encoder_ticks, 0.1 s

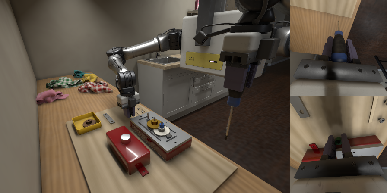R joints 75 35 -94 109 74 -82 -13, 461 -119 68, 0 1 -100, -100 3 0, 17. L joints 94 65 -75 123 102 -104 149, 407 303 317, 0 0 -100, -100 3 0, 29. Torso joints 382. Base. Camera 761 436 427, -53 -75 -40, -80 59 -3
2902,2448,975,3293,2890,1119,1905,17,3121,2785,1194,3453,3211,859,3740,29,382,0,0,2048

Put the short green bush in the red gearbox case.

2937,2444,980,3310,2925,1100,1920,0,3120,2786,1194,3452,3210,859,3739,0,383,0,0,2048
